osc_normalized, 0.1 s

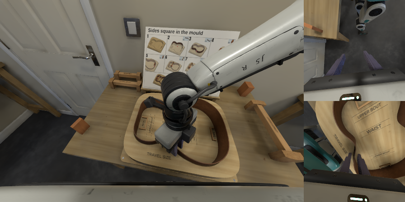R 249 -89 88, -15 -15 -98, 71 -70 0, 24. L 144 475 126, 1 -17 -98, -100 -10 0, 74. Base. Head 0 50. Camera 147 0 481, 64 0 -77, 0 -100 0

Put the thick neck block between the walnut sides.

[0.019, -0.025, 0.091, -0.004, 0.003, 0.013, 0.62, 0.000, 0.000, 0.000, 0.000, 0.000, 0.000, -0.16, 0.000, 0.000, 0.000, 0.000, 0.000]
